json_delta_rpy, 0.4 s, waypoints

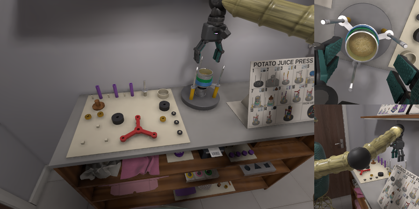R 776 -271 242, -1 1 -100, -7 100 1, 85. Base. Head -3 41. Camera 134 -5 526, 75 -4 -66, -5 -100 0

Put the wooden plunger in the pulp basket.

{"arm": {"position": {"x": -8.2, "y": 86.1, "z": 7.2}, "rotation": {"roll": 0.1, "pitch": 0.0, "yaw": 0.0}, "grip": 0.67}}
